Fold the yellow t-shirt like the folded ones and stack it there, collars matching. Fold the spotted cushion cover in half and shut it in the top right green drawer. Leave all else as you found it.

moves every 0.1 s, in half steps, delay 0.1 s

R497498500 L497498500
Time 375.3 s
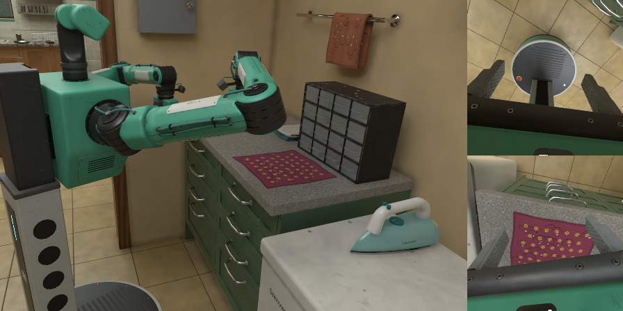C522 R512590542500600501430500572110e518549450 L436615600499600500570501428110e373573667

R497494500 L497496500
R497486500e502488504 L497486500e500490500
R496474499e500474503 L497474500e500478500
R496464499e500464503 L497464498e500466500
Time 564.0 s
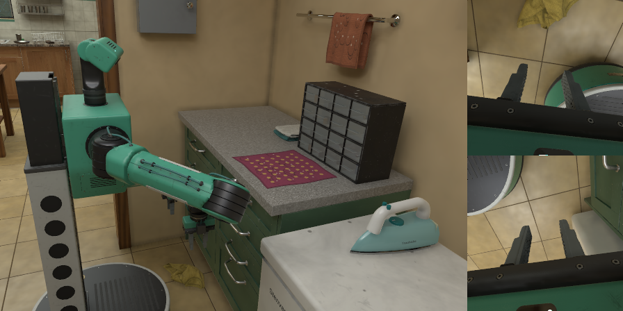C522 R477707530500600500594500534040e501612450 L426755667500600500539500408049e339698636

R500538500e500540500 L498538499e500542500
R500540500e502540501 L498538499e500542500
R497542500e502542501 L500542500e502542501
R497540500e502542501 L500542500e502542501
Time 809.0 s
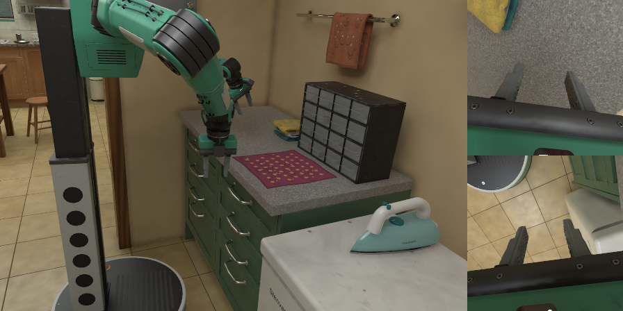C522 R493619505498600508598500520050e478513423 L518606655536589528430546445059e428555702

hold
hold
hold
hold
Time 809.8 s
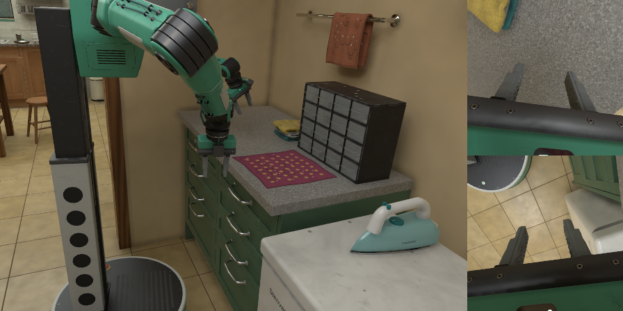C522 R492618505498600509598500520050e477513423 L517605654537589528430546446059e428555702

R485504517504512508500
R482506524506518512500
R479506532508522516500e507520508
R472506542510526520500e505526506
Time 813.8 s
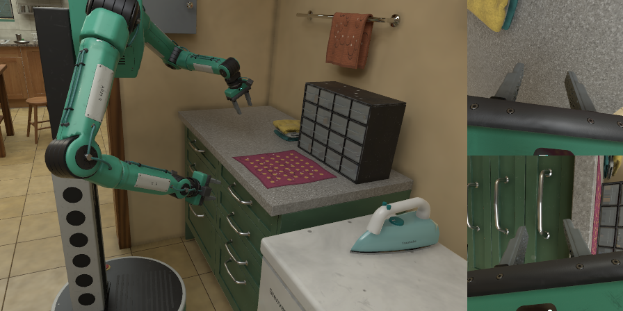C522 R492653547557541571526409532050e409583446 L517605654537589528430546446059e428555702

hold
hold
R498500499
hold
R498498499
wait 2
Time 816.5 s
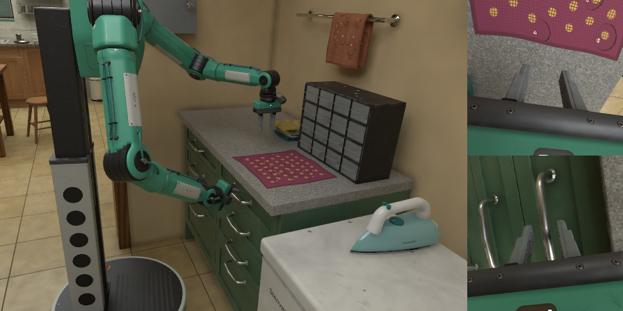C522 R511670569554539574542411517033e434594467 L539617613502600501408502460042e461560668

L503506490499502502500
L500500497498502499497
R497498500 L497498500498500499497
hold
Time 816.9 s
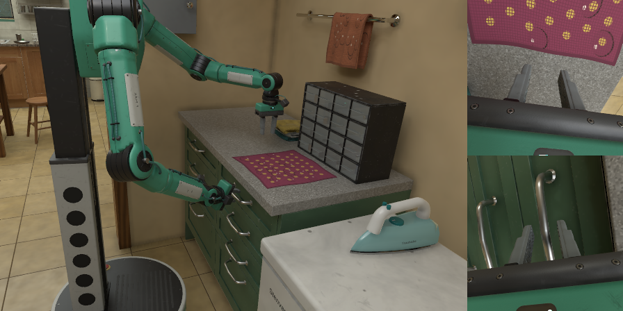C522 R511671571554539574542411517033e435595469 L540618611500600500408500461039e463560664

hold
L497498500
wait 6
R498500499498500499466 L497496500
hold
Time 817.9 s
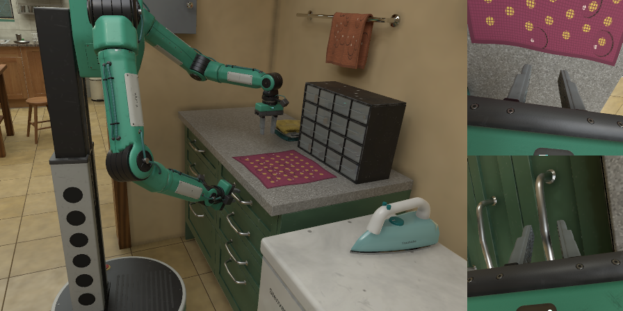C522 R512671571554539574542411517033e435595469 L540618611500600500408500461039e463560664

R499498502
hold
R497500500
hold
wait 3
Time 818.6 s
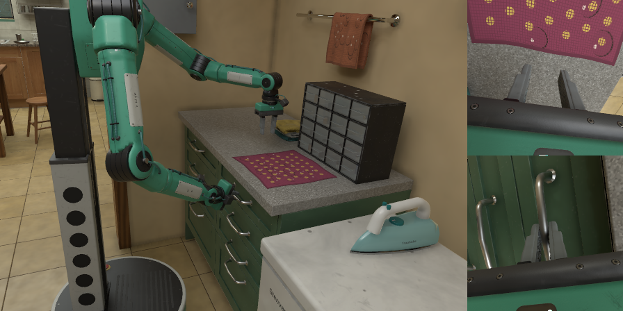C522 R512670571554540574541411518011e435595469 L540618611500600500408500461039e463560664

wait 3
R496500499
R493500500
R490500497
R485500497 L497498500
R480500493
R476500492
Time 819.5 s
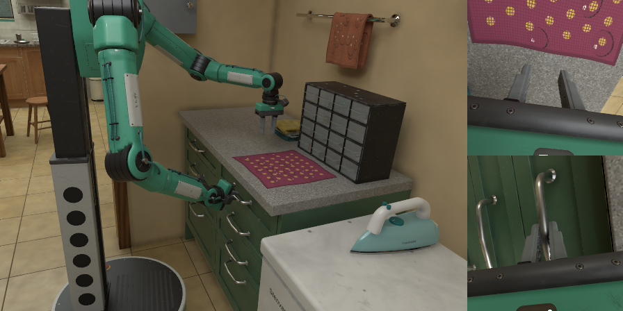C522 R511670570554540574541411518011e434595469 L540618611500600500408500460039e463560664

R470500490
R465500487500500503500
R461500486
R461500486
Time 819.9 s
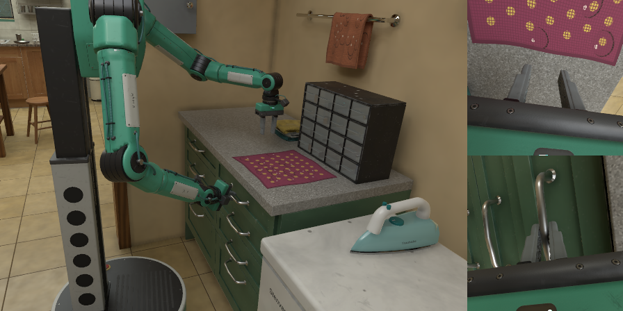C522 R508670569555540574541411518011e431595468 L540618611500600500408500461039e463560664

R463500486
R467498488
R474498491
R484498495
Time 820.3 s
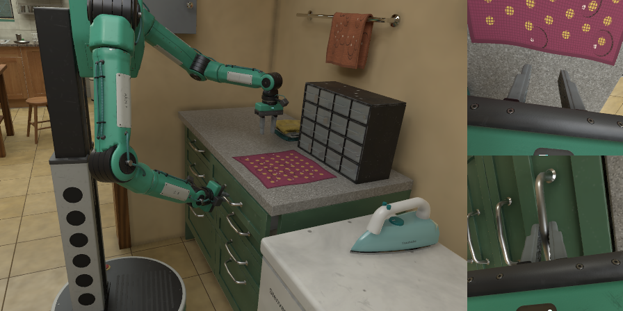C522 R501670566554540574541411518011e426594465 L540618611500600500408500460039e463560664

hold
hold
R493498500502500501506
R484498495
R473498490
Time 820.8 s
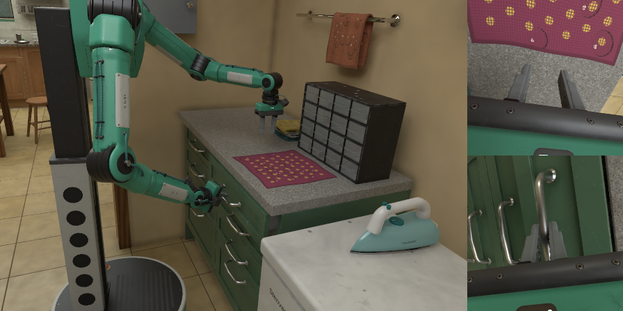C522 R500671566554540574541411518011e424594464 L540618611500600500408500461039e463560664

R459498485
R451498482
R445498480
R444498479
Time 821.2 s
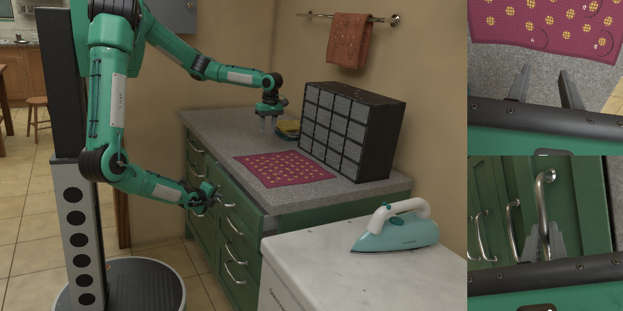C522 R494671563554540574541411518011e419593462 L540618611500600500408500461039e463560664

R444498479
R444498479
R444498479
R444498479
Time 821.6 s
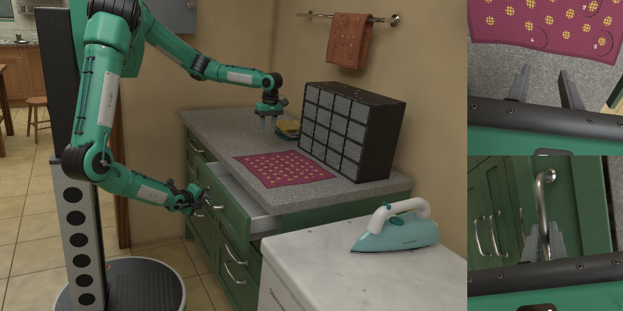C522 R483671558554540574541411518011e410591458 L540618611500600500408500460039e463560664

R443498480
R443498480
R441496479
R443496480
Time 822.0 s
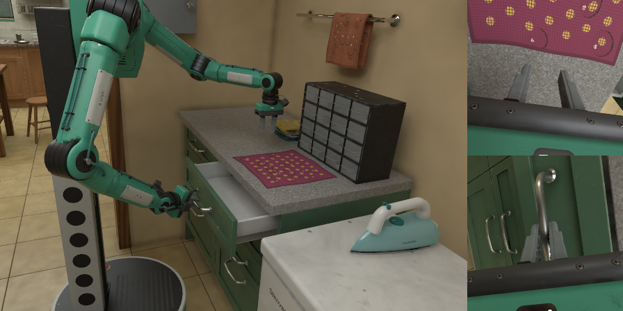C522 R472671553555540574541411518011e403587454 L540618611500600500408500461039e463560664

R447496481
R450496483
R456496485
R459496488
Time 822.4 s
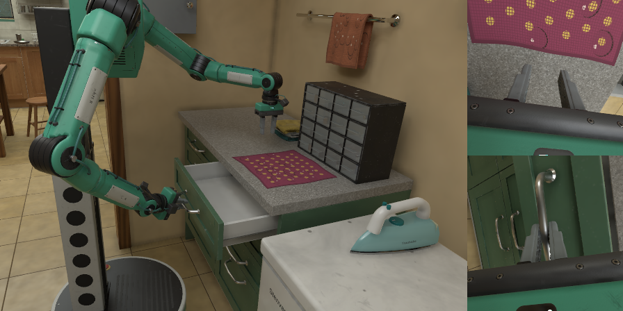C522 R462671549555540574541411518011e396584451 L540618611500600500408500460039e463560664

R461496489
R463496490
R465496490
R467496491
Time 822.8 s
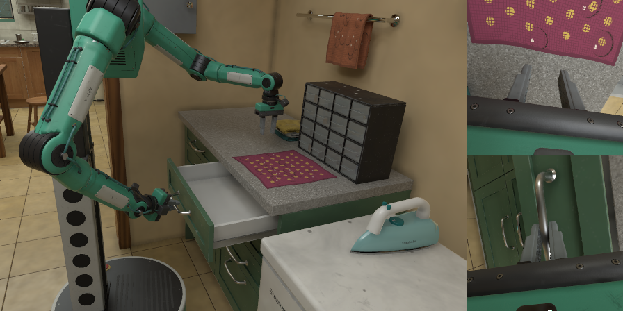C522 R455671546555540573541411518011e392581450 L540618611500600500408500461039e463560664

R469496492
R470496493
R473496493
R475496494
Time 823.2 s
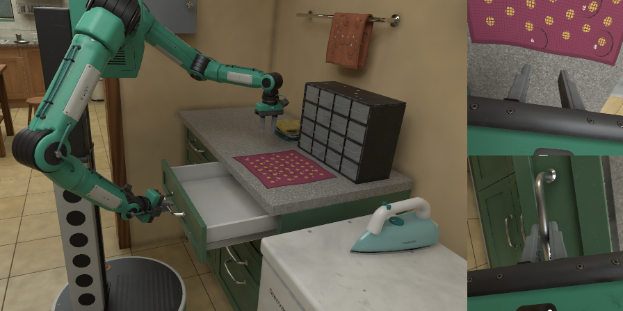C522 R450671543555540574541411518011e389579448 L540618611500600500408500461039e463560664

R475496494
R476496495
R478496496
R480496497
